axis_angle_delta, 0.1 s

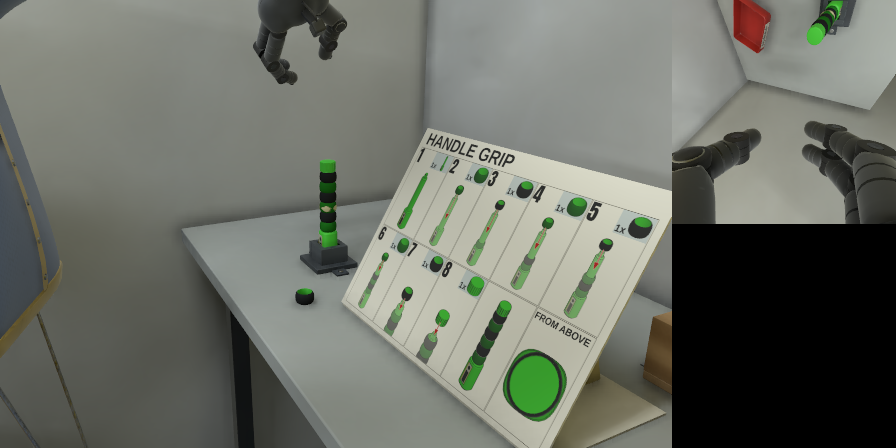R 552 310 358, 13 71 -69, -90 -21 -39, 50, tips 0 -39 177, 15 33 178, -15 33 178. Camera 521 -776 431, 7 94 -32, 100 -8 0

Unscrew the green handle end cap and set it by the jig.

position: 0.3 -0.2 -0.8; rotation: -0.18 0.67 -0.72 23.7; gripper: 4.6; thumb: 0.0 0.3 0.0; index: 0.0 -0.1 0.0; middle: 0.0 -0.1 0.0
